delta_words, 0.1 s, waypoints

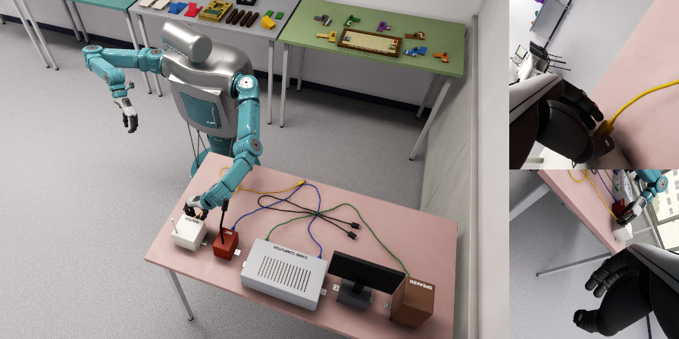R -572 1153 1192, -24 94 -24, 69 0 -72, 30, tips 15 24 124, 21 69 126, 5 69 125. L -235 1230 770, -9 98 -17, 89 0 -46, 24, tips 17 -29 124, 22 -68 125, 5 -67 125. Base. Camera 1286, -1 77 63, 100 1 0

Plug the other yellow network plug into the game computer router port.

R right 0 tipaway 0 open 1t501501499i500501500m500500500 L right 7 up 8 away 10 tipaway 1 ccw 6 tipleft 2 open 12t498507500i500494500m499494500 B500500500
